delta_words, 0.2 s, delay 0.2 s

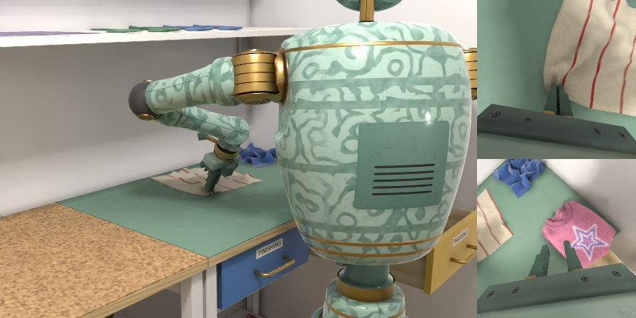R 287 346 1734, -16 86 48, 95 0 32, 29. L -85 488 1621, -36 87 33, 69 0 73, 2. Base. Camera 1312, 0 24 97, 100 0 0

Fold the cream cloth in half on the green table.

R right 0 L right 3 near 49 tipaway 0 open 2 B500500500
